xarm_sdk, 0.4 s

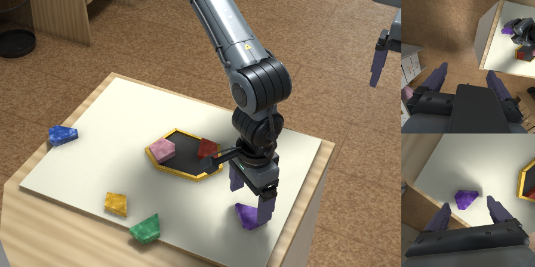R 503 -197 61, 0 0 -100, -56 -83 0, 84. L 389 14 340, 0 0 -100, 0 -100 0, 94. Camera 1213 38 955, -65 -31 -69, -44 90 0
right.set_servo_cartesian([503.2, -196.8, 61.2, -180.0, 0.0, -34.0])
right.set_gripper_position(762)
left.set_servo_cartesian([389.3, 14.5, 340.0, -179.9, 0.0, 0.0])
left.set_gripper_position(850)

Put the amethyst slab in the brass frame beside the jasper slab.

right.set_servo_cartesian([504.5, -196.4, 59.8, -179.9, 0.0, -34.1])
left.set_servo_cartesian([389.4, 14.5, 340.0, -180.0, 0.0, 0.1])
